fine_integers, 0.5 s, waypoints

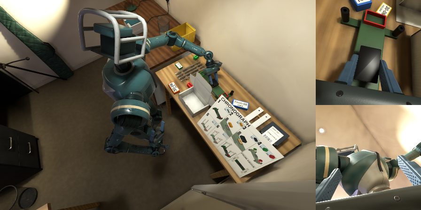R 148 -188 1000, 23 53 82, 46 68 -57, 110. L 578 199 897, 23 -63 -75, -90 -43 9, 40. Base. Camera 260 -511 1896, -11 47 -87, 99 -1 -13
14790,-18764,100036,-6142,817,-5478,11000,57770,19940,89707,22085,-13353,7717,4020,0,0,0

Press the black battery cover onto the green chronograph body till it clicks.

14801,-18760,100041,-6241,745,-5527,11000,57794,19954,89249,22131,-13320,7636,3025,-59,-5,5
